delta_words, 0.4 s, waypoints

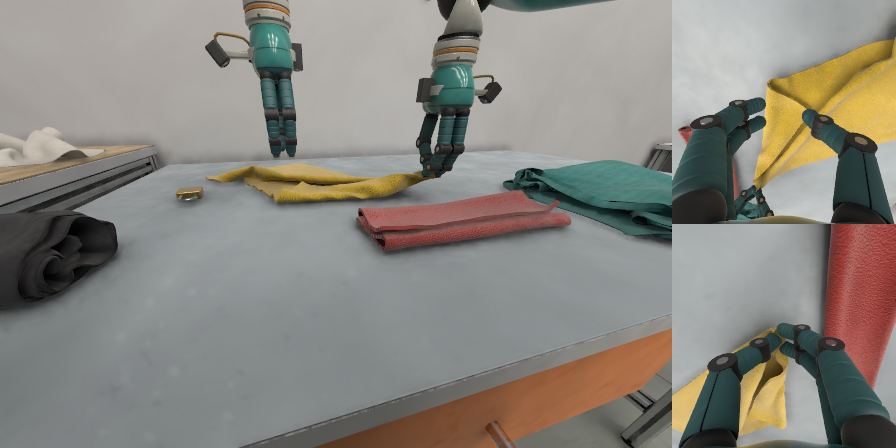R 168 84 394, -1 100 0, 17 0 -99, 0, tips 0 -12 144, 12 1 146, -12 2 145. L -89 41 389, 1 100 -1, -27 1 96, 40, tips 0 29 145, 12 -28 147, -12 -28 147. Base. Head -17 26. Camera 294, 0 44 90, 100 0 0

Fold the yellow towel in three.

R left 6 down 1 tipaway 0t500525486i500480488m500483490 L left 6 down 1 near 1 tipaway 0 close 1t500500500i500500500m500500500 B499498499
